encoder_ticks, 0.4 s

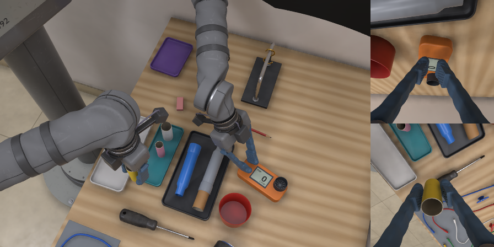R joints 91 29 -87 91 -127 114 -63, 561 -113 198, 1 0 -100, 100 -5 1, 28. L joints 81 22 -98 72 78 -70 80, 735 112 61, 50 -1 -87, 2 100 0, 13. Camera 864 -263 1014, -31 34 -89, 78 62 -4
3088,2377,1058,3079,605,3350,1332,28,2968,2295,935,2869,2938,1249,2957,13

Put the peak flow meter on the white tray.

3088,2377,1058,3079,605,3350,1332,22,2964,2297,935,2867,2929,1255,2957,86
